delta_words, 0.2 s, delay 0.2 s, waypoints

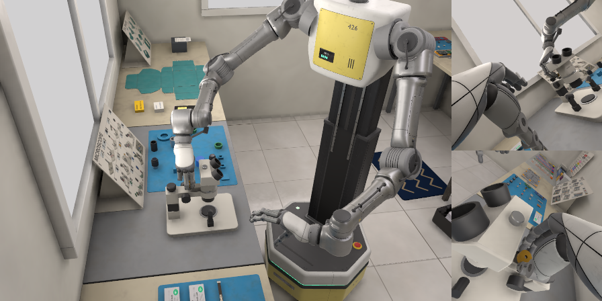R -128 961 1114, -1 100 1, 9 1 -100, 18, tips 16 33 134, 26 67 135, 7 68 135, -11 47 60. L 139 964 892, -69 67 27, 62 74 -25, 104, tips 9 10 133, 25 -112 135, 6 -113 135, -11 -113 131. Base. Camera 1891, 0 59 81, 100 -1 0

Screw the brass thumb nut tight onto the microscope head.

R near 1 tipnear 1 cw 25 close 15t504532487i497486495m499483493r500500500 L right 0 tipaway 0t500500500m500500500 B500500500
